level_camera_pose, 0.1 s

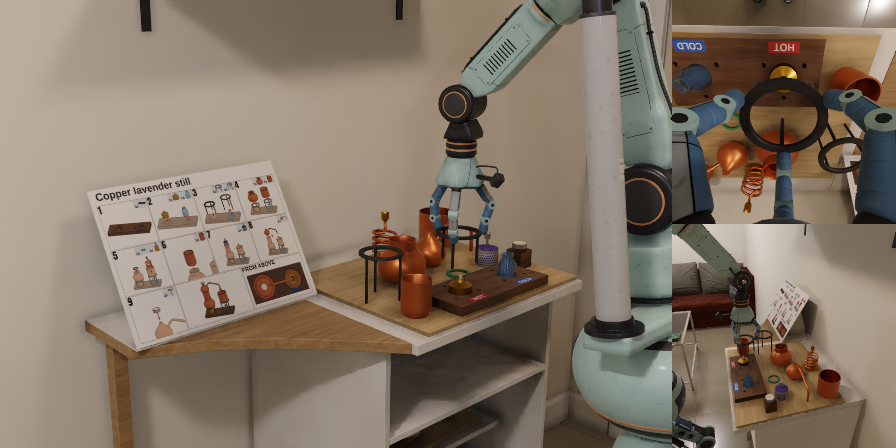R 241 482 1661, 0 100 0, -98 0 -22, 84, tips 0 -51 147, 43 25 147, -43 24 147. Base. Camera 640, 0 27 96, 100 0 0
R560620665500600500402500478084t500500500i500500500m500500500 B500500500

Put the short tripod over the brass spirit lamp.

R562629663500600500403500474069t500509499i489494498m512494499
